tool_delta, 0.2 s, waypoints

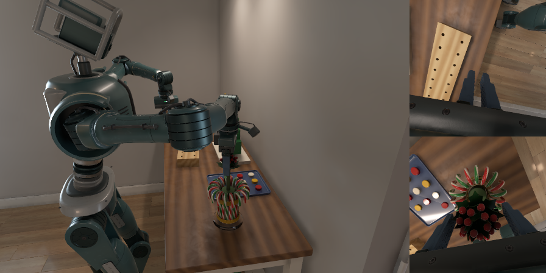R 67 444 774, 1 100 0, -20 0 -98, 83. L -192 444 1207, -2 100 0, -98 -2 -19, 12. Base. Camera 679, -1 40 92, 100 3 0

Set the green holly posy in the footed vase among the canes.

R500500534500500500499 L500500500 B500500500
